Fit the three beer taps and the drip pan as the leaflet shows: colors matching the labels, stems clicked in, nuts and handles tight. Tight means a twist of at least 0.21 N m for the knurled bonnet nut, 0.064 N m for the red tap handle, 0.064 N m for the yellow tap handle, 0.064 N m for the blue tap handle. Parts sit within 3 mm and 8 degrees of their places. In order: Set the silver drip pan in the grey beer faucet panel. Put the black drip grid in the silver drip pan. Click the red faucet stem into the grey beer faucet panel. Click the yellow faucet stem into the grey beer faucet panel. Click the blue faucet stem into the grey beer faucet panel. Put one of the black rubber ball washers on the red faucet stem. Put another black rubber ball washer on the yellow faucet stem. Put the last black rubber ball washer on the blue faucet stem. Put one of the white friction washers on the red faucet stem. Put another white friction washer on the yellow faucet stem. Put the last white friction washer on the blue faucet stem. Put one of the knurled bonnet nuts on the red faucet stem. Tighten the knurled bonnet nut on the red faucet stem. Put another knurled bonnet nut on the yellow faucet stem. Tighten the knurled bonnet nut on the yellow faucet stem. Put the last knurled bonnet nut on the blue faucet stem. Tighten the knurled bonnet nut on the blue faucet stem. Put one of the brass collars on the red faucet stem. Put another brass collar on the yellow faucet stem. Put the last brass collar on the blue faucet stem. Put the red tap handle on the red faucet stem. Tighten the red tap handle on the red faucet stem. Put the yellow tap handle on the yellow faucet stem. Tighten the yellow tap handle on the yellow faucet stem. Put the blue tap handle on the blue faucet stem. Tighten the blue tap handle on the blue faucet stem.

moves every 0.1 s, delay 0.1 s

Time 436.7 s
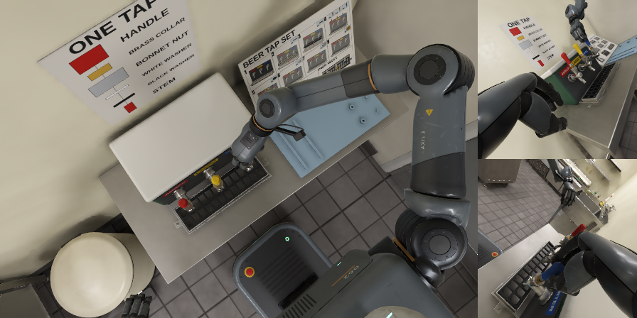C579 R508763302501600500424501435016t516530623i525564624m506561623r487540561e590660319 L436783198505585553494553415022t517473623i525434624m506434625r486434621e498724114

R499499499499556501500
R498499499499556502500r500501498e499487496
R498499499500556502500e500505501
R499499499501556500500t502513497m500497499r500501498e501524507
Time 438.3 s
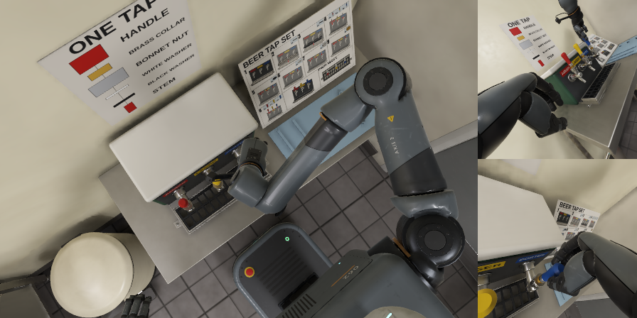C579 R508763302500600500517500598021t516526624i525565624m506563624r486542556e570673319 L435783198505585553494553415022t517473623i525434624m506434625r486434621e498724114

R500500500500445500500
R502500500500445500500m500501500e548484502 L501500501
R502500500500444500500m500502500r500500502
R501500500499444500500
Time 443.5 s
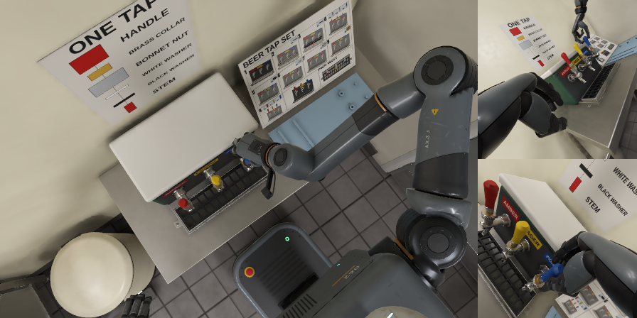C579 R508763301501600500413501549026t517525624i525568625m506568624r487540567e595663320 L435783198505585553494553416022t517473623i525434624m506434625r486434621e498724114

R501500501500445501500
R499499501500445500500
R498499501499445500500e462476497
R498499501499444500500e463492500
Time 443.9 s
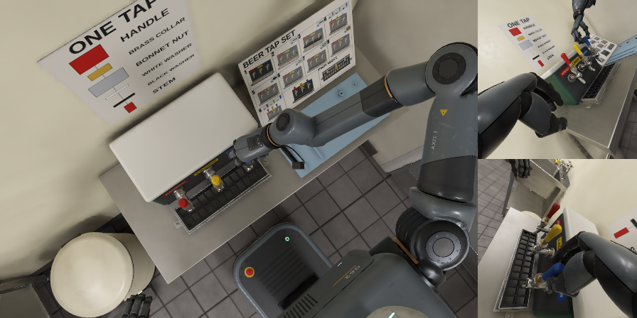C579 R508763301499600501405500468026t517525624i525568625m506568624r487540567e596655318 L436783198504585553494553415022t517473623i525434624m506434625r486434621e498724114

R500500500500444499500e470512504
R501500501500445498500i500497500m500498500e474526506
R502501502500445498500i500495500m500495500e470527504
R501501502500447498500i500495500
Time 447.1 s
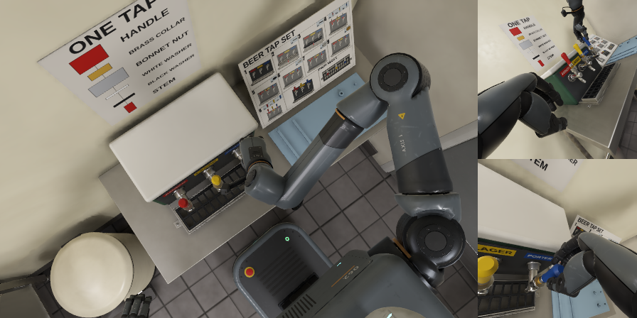C579 R508763302500600500478500598024t516525624i525566625m506564624r486542557e577671320 L435783198505585553494553416022t517473623i525434624m506434625r486434621e498724114

R500500499500444500500t500501500i500501500m500503500r500499504e545485498 L500500500
R500500499500444500500r500498506
R500500500500444500500r500498507
R501500500499444500500m500502501r500499506
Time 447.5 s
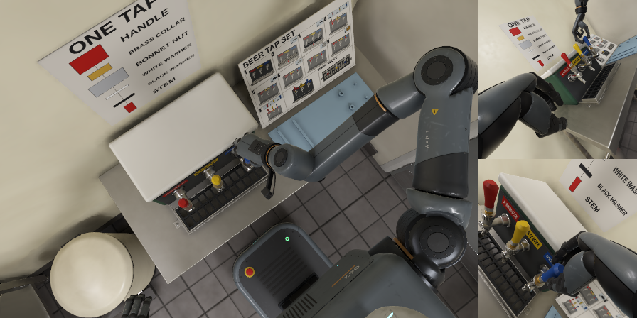C579 R508763301501600501413500549025t516525624i525568625m506567624r487541561e595664320 L436783198505585553494553415022t517473623i525434624m506434625r486434621e498724114

R500500500499444500500
R499499501499444501500
R499499501499444500500r500500501
R498499501499445500500e459488498
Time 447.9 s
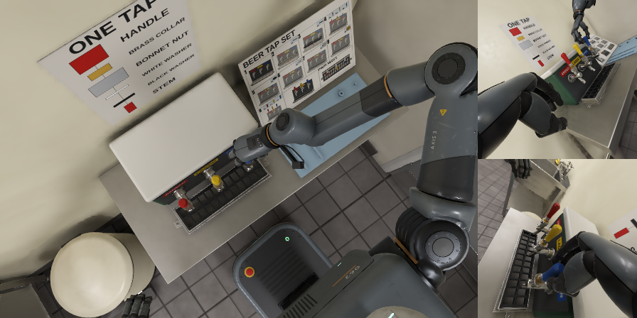C579 R508763301499600501405500467026t516525624i525568625m506568625r487540566e596656318 L436783198504585553494553415022t517473623i525434624m506434625r486434621e498724114

R499499500500445499500e468510503
R501500500500444498500i500496500m500496500e474524506
R501500502500444498500i499494500m500494500e472530505
R501501502500447499500t500501500m500494500e468526501
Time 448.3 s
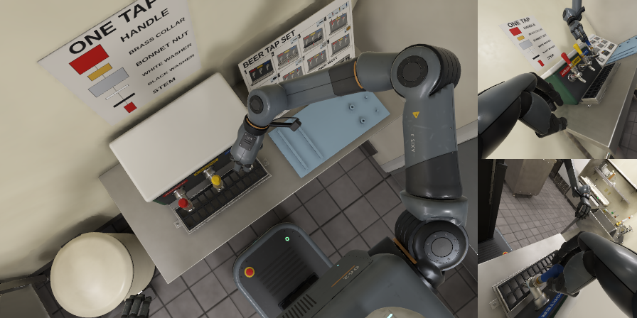C579 R508763301499600501461500408024t517525624i525566625m506566625r487540566e582657319 L435783198504585553494553415022t517473623i525434624m506434625r486434621e498724114

R500500501500457499500t501505499i500498499m500499499
R499499499500470499500t501509498i500496498m500498498r500500498
R499500499500494499500t501513497i500494498m500496498r500500497
R501500500500519499500t501512497i499493498m500495498 L502499501
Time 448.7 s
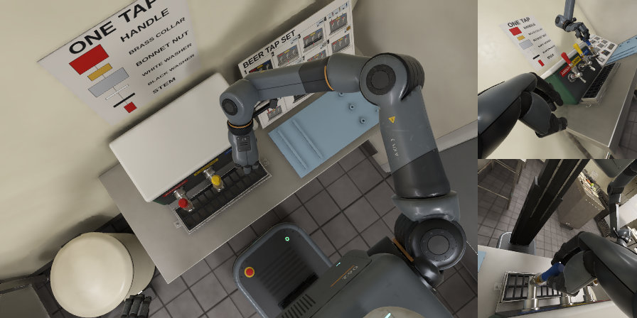C579 R508763301500600500515500401018t517528623i525563624m506563624r487540565e571664318 L435783198505585553494553415022t517473623i525434624m506434625r486434621e498724114

R501499501500538500500r500500497
R500499500499550501500t501512497r500500497 L501499500
R499499499499555501500
R499499499500556501500r500500497
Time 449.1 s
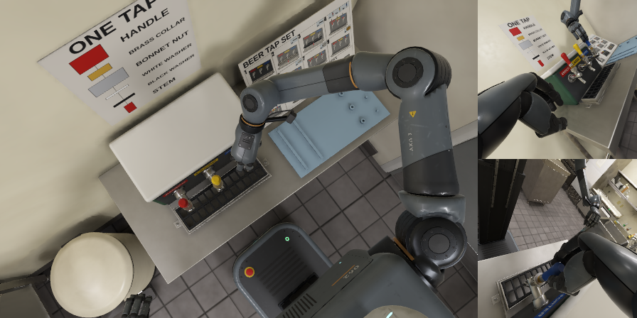C579 R508763302500600500457500410016t516530623i525563625m506562624r487540561e582663320 L436783199505585553494553415022t517473623i525434624m506434625r486434621e498724114

R500499500500556501500
R499499500500556501500
R498499500499556501500t502511497r500501498
R498499500499556502500e497484496
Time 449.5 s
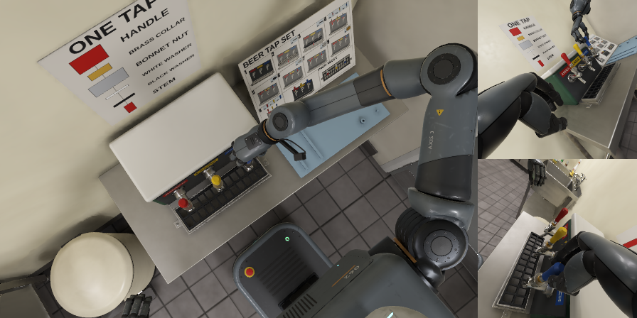C579 R508763301501600500404501472016t516530623i525563625m506562624r487540559e595658318 L436783198505585553494553415022t517473623i525434624m506434625r486434621e498724114

R498498500500556501500e499502501
R499499501501556500500t502513497r500501499e500523506
R500499501501556499500e490531508
R500499501500556500500
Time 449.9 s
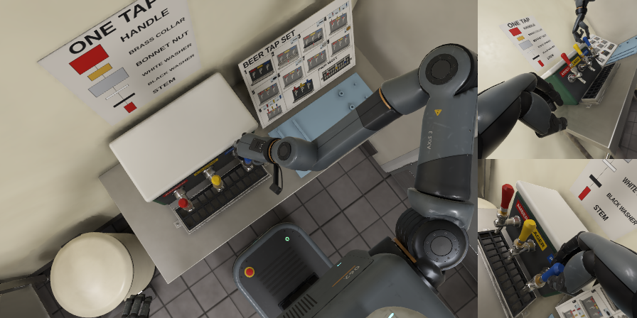C579 R508763302500600499415500553016t516529623i525562624m506561624r487542557e595658319 L436783198504585553494553415022t517473623i525434624m506434625r486434621e498724114

R499499501501556500500
R499499501501556500500e453516500
R499499501501556500500
R500499501501554499500t502509498i500495499m500497499r500501500e461518495
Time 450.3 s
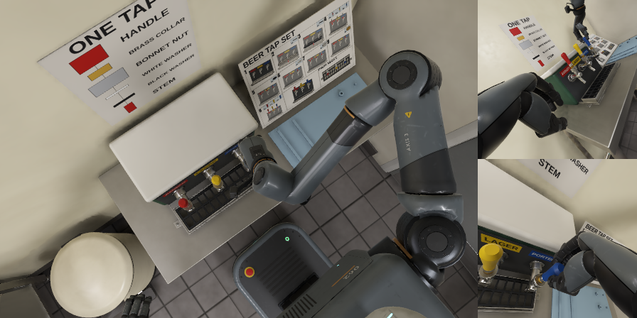C579 R508763302499600499482501598016t516529623i525562624m506561624r487542557e581668321 L435783198504585553494553415022t517473623i525434624m506434625r486434621e498724114

R500499501500544499500t501503500i500499500m500499500
R500499500500532499500t500499500i500501500m500501500r500499500 L501500501
R501499500501518500500t500499500i500501500m500501500r500499500 L501500501
Rt500499500i500502500m500502500
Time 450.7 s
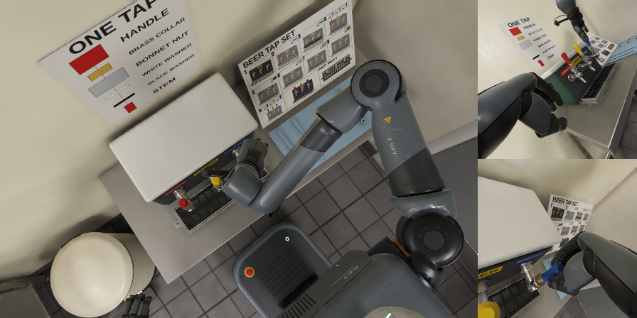C579 R508763302500600500540500592019t516527624i525564625m506562624r487542557e569675319 L436783198505585553494553415022t517473623i525434624m506434625r486434621e498724114

R500500500t500498500i500503500m500503500
hold
R499500499 L500500499
R499500500500495500500t501500500i500502500m500502500r500500502
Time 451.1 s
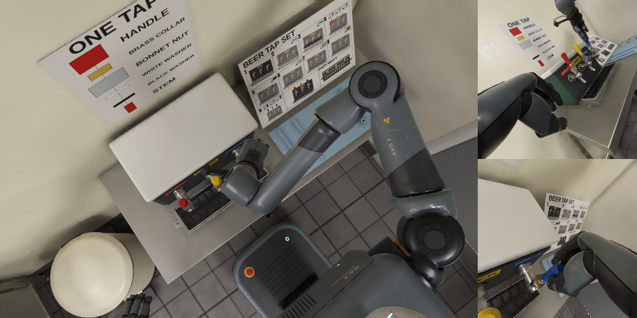C579 R509763302500600500542500591024t516525624i525566625m506565624r487542557e568676319 L436783198505585553494553415022t517473623i525434624m506434625r486434621e498724114

R500500500500484500500r500499505e505490501
R501500500500470500500r500499505
R500499501500456500500m500501501r500499506
R501500500500448500500r500500505e537484505
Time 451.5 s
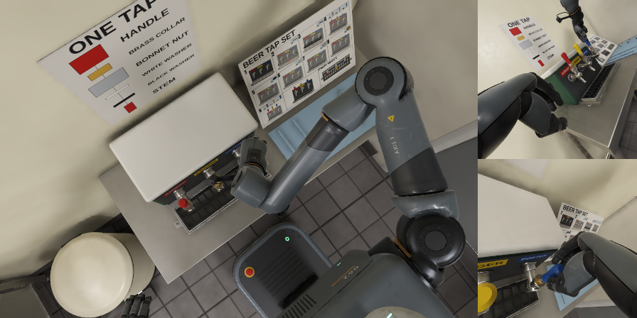C579 R508763302500600500510500599026t517525624i525568625m506567624r487541562e571672319 L435783198505585553494553416022t517473623i525434624m506434625r486434621e498723114

R501500500500445500500m500501500r500500504
R501500500500444500500e546484500
R500499500500444500500
R501500499500444500500e547493496
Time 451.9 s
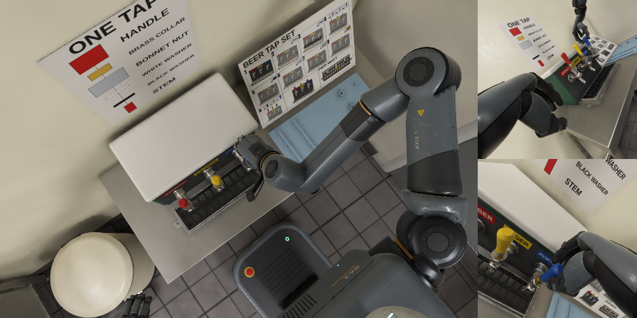C579 R508763302501600500434500575026t517525624i525568625m506568624r487540566e588665320 L436783198505585553494553415022t517473623i525434624m506434625r486434621e498724114

R501500500500444500500
R501500501499444500500
R500499501499444500500
R498499500499444501500
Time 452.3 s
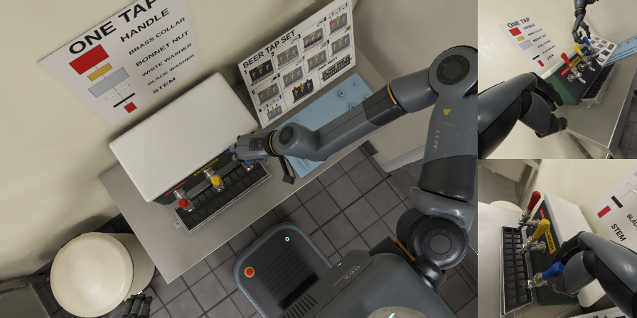C579 R509763301501600501400501500026t517525624i525568625m506568624r487540566e600660318 L436783198504585553494553415022t517473623i525434624m506434625r486434621e498724114

R498499500499445500500e463483498
R499499501500445500500e465500501 L499500500
R501500501500444499500e470516504
R501500501499444498500t500506500i499494500m500496500e471526505
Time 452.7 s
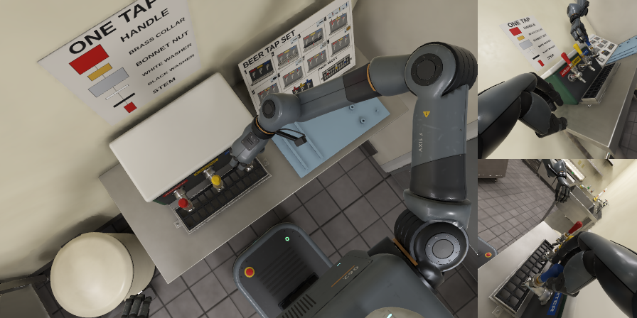C579 R508763301498600501433500426027t517525624i525568625m506568624r487540566e587654318 L435783198505585553494553415022t517473623i525434624m506434625r486434621e498724114

R502501502500445498500t500501500e466524502
R500501501500450499500i499494500m500496501
R498500499500460499500t500501499i500498499m500501500
R499499499500480499500t500507499i500497499m500499499r500500499
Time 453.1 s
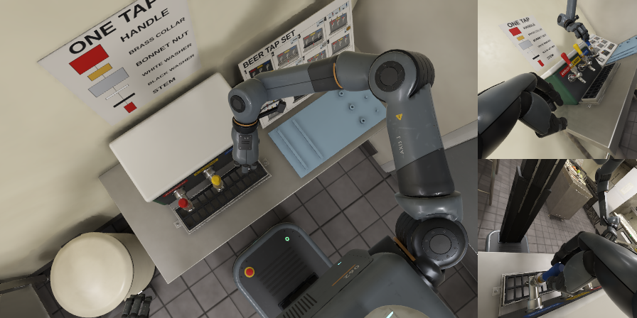C579 R508763301499600500504500400021t517526624i525563625m506564625r487540566e574663319 L436783198504585553494553415022t517473623i525434624m506434625r486434621e498724114

R500499500500505499500t501512497i500495498m500497498r500500497
R501500501500527500500t501513497i500494498m500496498
R501500501500543500500t501511497m500497499r500500497 L502499501
R501499500500552500500t501511497i499492498m500497499r500500497e547498505
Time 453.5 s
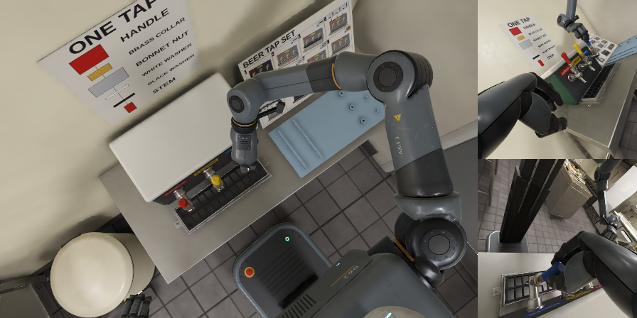C579 R508763302500600500487500401017t516530623i525563625m506563623r487540564e574663319 L435783198505585553494553415022t517473623i525434624m506434625r486434621e498724114

R500499499500556501500t502512497m500496499 L500500499
R499499499500556501500i499491498r500500497
R499499500500556501500
R499499500500556501500m500497499r500501497
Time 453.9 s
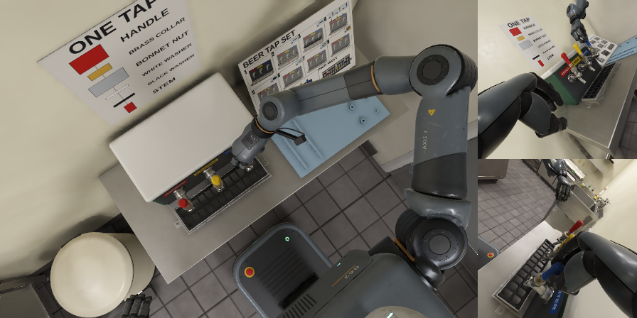C579 R508763302501600500418501442016t516530623i525563625m506562623r487541560e592661319 L436783198505585553494553416022t517473623i525434624m506434625r486434621e498724114

R498499499500555502500
R497498500500556502500e494488497
R498498501500556501500t503513497r500501498e496507502
R500499501501556500500e496526507
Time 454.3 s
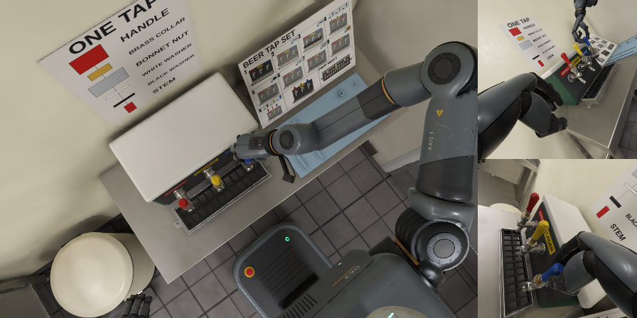C579 R508763302499600499402499522017t516528624i525562625m506561623r487541558e594654317 L436783198504585553494553415022t517473623i525434624m506434625r486434621e498724114

R500499501501556499500e484530508
R500499501500556499500
R499499500500556500500e457517502
R499499500501556500500
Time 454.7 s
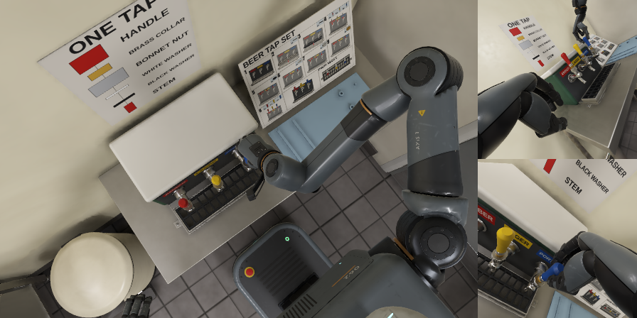C579 R508764302500600498451501587016t517529624i525562625m506561623r486542556e588664320 L436783198504585553494553415022t517473623i525434624m506434625r486434621e498724114

R499499500501555500500e456517495
R500499501501550499500t502508498i500496499m500499500 L500500501
R500499501501540499500t500501500i500499500m500499500
R500499500501521500500t500499500i500501500m500501500
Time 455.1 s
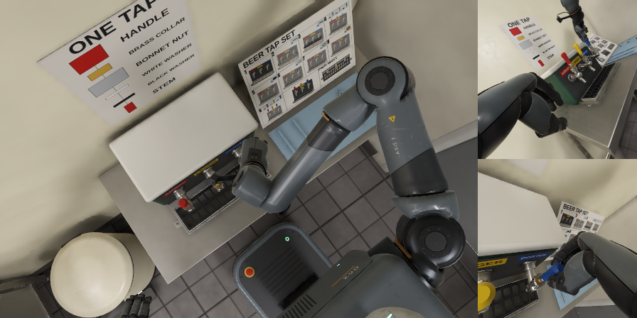C579 R509763302500600500526500597017t517528624i525563625m506562624r486542556e571671319 L435783198504585553494553415022t517473623i525434624m506434625r486434621e498724114

R500499500500496500500t500499500i500502500m500502500e499497499
R500500501500474500500t501498500i500502500m500503500e511488502
R500499501500457500500t501498500i500503500m500503500
R500499500500447500500t500497500i500503500e537483505
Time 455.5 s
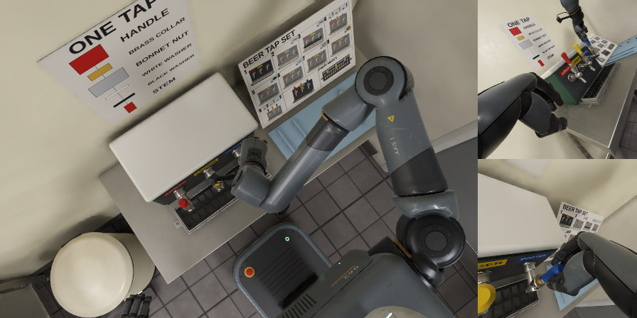C579 R508763302500600500511500599022t517525624i525565625m506564624r486542556e570671319 L435783198505585553494553415022t517473623i525434624m506434625r486434621e498724114

R501500499500444500500
R500500499500444500500e546485501
R500500499500443500500t500501499i500502499m500501500r500499504e549493498
R500500499500443500500m500502501r500499505 L500500499
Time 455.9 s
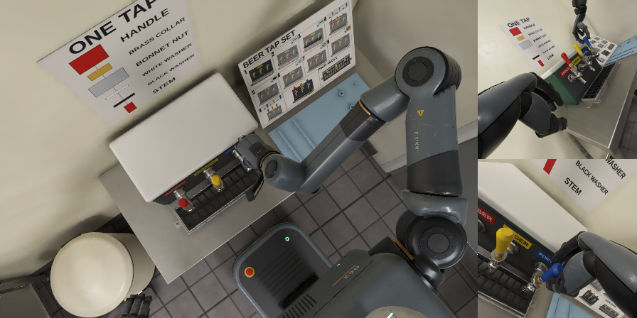C579 R508763302501600500434500575027t517523624i525567625m506566624r486542556e587664320 L436783199505585553494553416022t517473623i525434624m506434625r486434621e498724114

R501501500500444500500t500502500i500501500r500500506
R501500500500444500500r500499506
R500500500499444500500m500501500r500499505
R498499500499444501500
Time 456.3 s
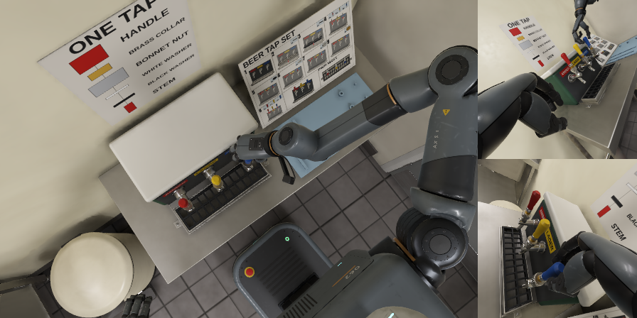C579 R509764301501600501400501501026t517525624i525569625m506567625r487541564e600660318 L436783198504585553494553416022t517473623i525434624m506434625r486434621e498724114

R498499500499444501500e461481497
R499499500499444500500r500500501e462496500
R500500501500444499500e467513503
R502501501500444498500t500502500i499494500m500495500e472526505
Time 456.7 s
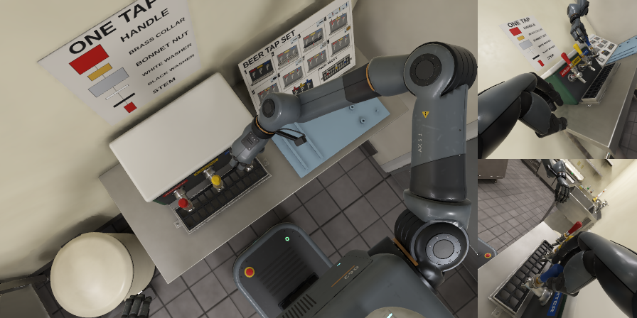C579 R508763301498600500432499426027t517525624i525568625m506568624r487540566e587653318 L435783198504585553494553415022t517473623i525434624m506434625r486434621e498724114

R502501501500444498500e472531504
R501500501500450498500i499494500m500495500
R499500500500461499500t500504499i500498499m500499500
R499500499500479499500t500507498i500496498m500499499r500500499
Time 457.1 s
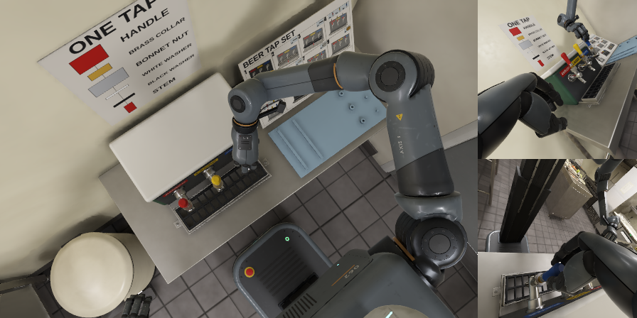C579 R508763302499600500503500400020t517527624i525564625m506563625r487540567e574663319 L436783198504585553494553415022t517473623i525434624m506434625r486434621e498724114

R500500500500504499500t501512497i500494498m500497498r500500497
R501499501500527500500t501513497i499493498m500496498 L501499501
R502499500500544501500t501510497m500497499r500500497
R500499499500552501500t501508498i499494498m500498499r500500497
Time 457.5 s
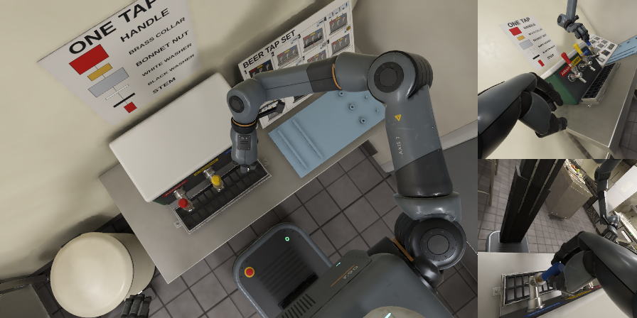C579 R508764302500600500487500401016t516530623i525564625m506562623r487540564e574664319 L435783199505585553494553415022t517473623i525434624m506434625r486434621e498724114

R500499499500555500500t502509498i499493498m500497499r500500497
R500499499500556500500t502511497r500500497
R499499500500556501500m500496499r500500497
R499499500500556502500i499493498
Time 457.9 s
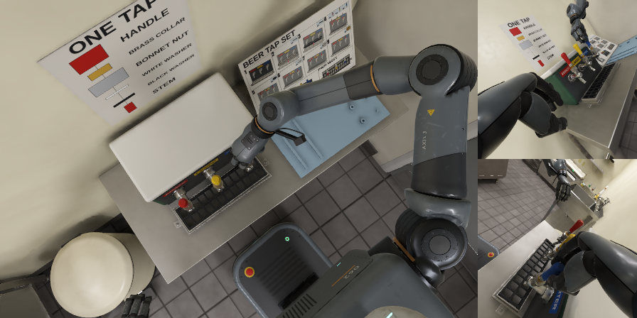C579 R508764301501600500418501442016t516530623i525563625m506562623r487540560e592660319 L435783199505585553494553415022t517473623i525434624m506434625r486434621e498724114

R499499500500556502500r500501498e504482495
R498498500500555502500r500501498e499492498
R498498500500556501500e500513503
R499499500500556500500e500529508
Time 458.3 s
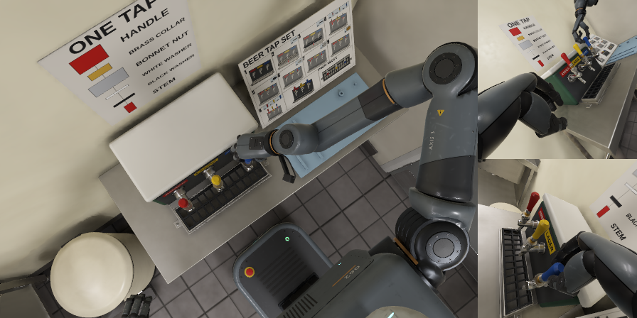C579 R508764302499600499402499522017t516529623i525562624m506561624r487541558e595655318 L436783199504585553494553415022t517473623i525434624m506434625r486434621e498724114

R500499501500555499500t503513497m500498499r500501499
R500499501501555500500
R499499500501556500500
R499499500501556500500e454519499
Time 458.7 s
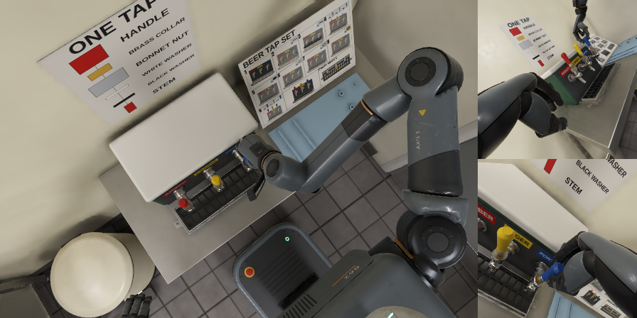C579 R508764302500600499451501587016t517529623i525563624m506561623r486542557e589666320 L436783198504585553494553415022t517473623i525434624m506434625r486434621e498724114

R499499500501556500500
R500499501501550499500t501507498i500496499m500499499e465517495
R500499501500539499500t500501500i500499500m500499500 L501500501
R500499501500526500500t500499500i500501500m500501500
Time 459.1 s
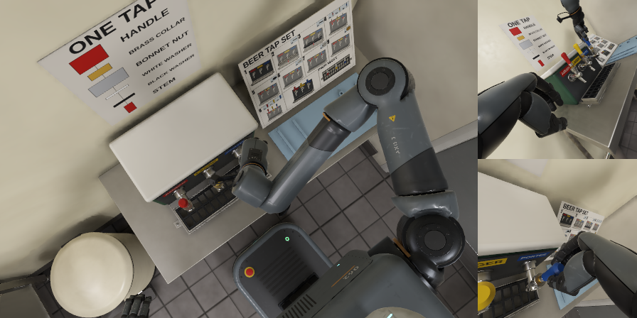C579 R509764302500600500526500597017t517528623i525563625m506561623r486542556e572674320 L435783198504585553494553415022t517473623i525434624m506434625r486434621e498724114

R500499500500513500500t500499500i500502500m500502500
R500499500t501499500i500503500m500503500
Rt501498500i500503500m500503500
hold
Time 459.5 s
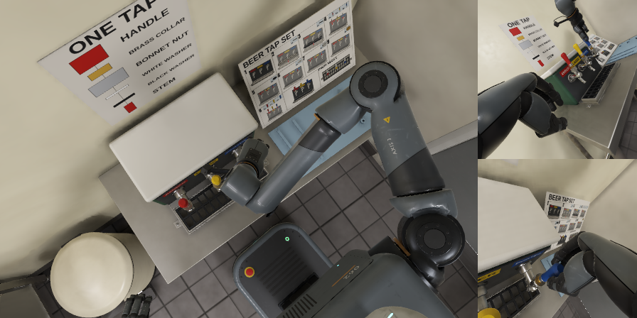C579 R509763302500600500542501591022t516526624i525565625m506564624r486542556e568677319 L436783199504585553494553415022t517473623i525434624m506434625r486434621e498724114

R499500499 L499500499
R499500499500498500500i500501500m500501500r500499502
R500500500500489500500t500501500m500502501r500499505
R500500501501477500500i500501500r500499505e509490502
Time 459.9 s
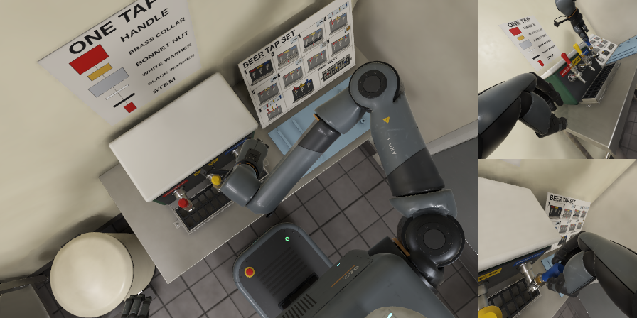C579 R508764302500600500539500592025t517525624i525567625m506566624r487542558e568677319 L435783198505585553494553415022t517473623i525434624m506434625r486434621e498724114

R500500501501463500500m500502501r500499506 Le502503501
R500500500500452500500r500499505
R501499499500446500500e540482504
R501499500500444500500
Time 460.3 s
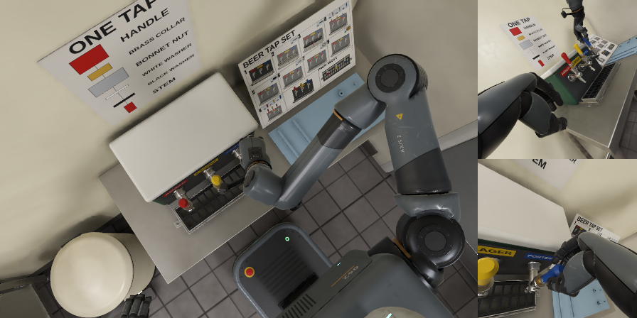C579 R508764302500600500480500598026t517525624i525568625m506568625r487540565e576671320 L435783198505585553494553416022t517473623i525434624m506434625r486434621e498724114

R501500500500444500500e547483499
R501500500500444500500
R501500500499444500500
R501500500499444500500
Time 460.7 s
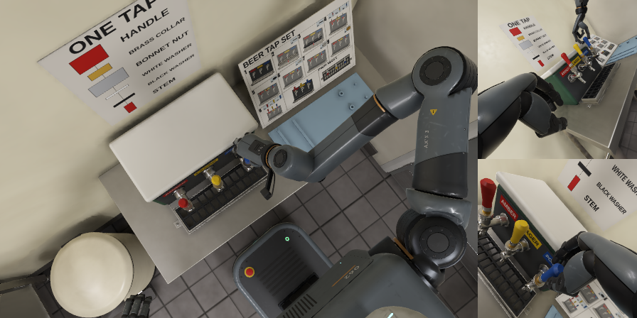C579 R508764302501600501414500551026t517525624i525568625m506568625r487540566e595664320 L436783198505585553494553415022t517473623i525434624m506434625r486434621e498724114

R500500500499444500500r500500501
R499500500499445500500
R499499501499445500500
R498499501499444500500e463490499
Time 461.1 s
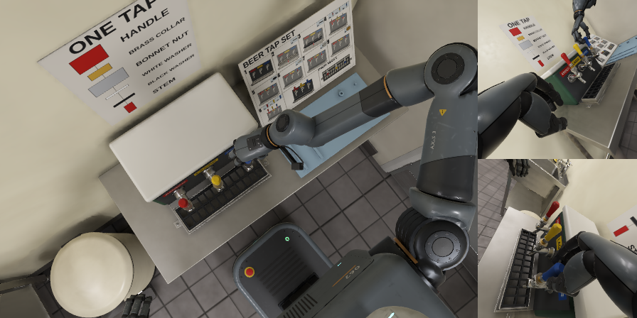C579 R508764301500600501405500470026t517526624i525568625m506568625r487540566e596656318 L436783198504585553494553415022t517473623i525434624m506434625r486434621e498724114

R499499500500444500500e469509503
R502501501500445499500i500498500m500497500e472522505
R501500501500445498500i500495500m500495500e472530505
R500501501500446498500m500495500e469529502
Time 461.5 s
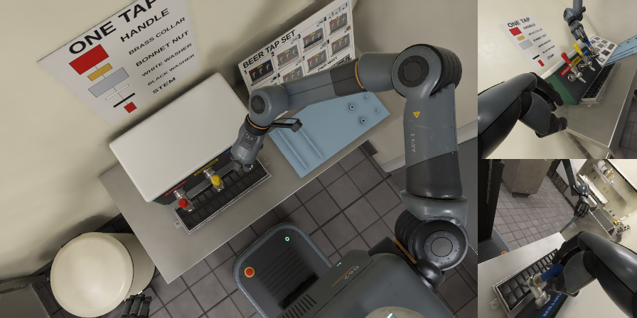C579 R508763301499600501459500409025t517525624i525567625m506566625r487540566e583657319 L435783198504585553494553415022t517473623i525434624m506434625r486434621e498724114

R499500501500455498500t500501500m500498500
R499500500500468499500t500506499m500498499
R499499499500492499500t501510498i500497499m500497498r500500497
R501499500500517500500t501513497i500494498m500495498
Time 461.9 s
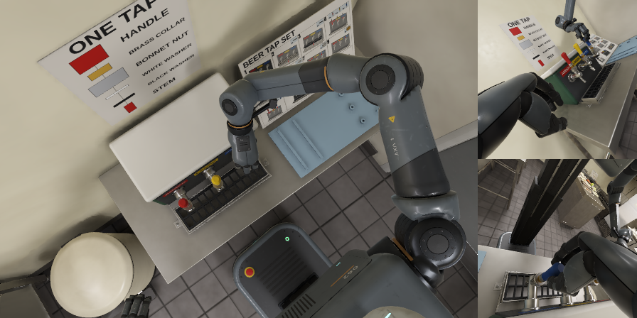C579 R508764301500600500515500401019t517528623i525564625m506563624r487540566e571665319 L435783198505585553494553415022t517473623i525434624m506434625r486434621e499724114

R502500501499537500500t501510497i500495498m500497498r500500497 L502499502
R502500500499549500500t501511497i500494498m500496499r500500497 L502499501
R501499500500554501500t501511497i499493498r500500497
R500499499500556501500m500495498r500500497e540487498 L500500498
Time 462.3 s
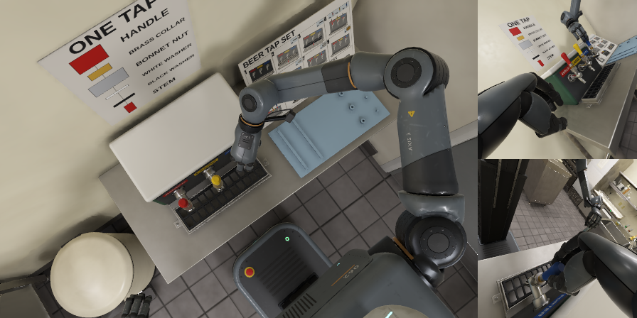C579 R508764302501600500459500409016t516530623i525564624m506562624r487540562e582664320 L436783199505585553494553415022t517473623i525434624m506434625r486434621e498724114

R499499499500556501500t502511497m500495498r500500497
R499499499500556501500
R499499499499556501500r500501498
R498498499499556501500e497483496
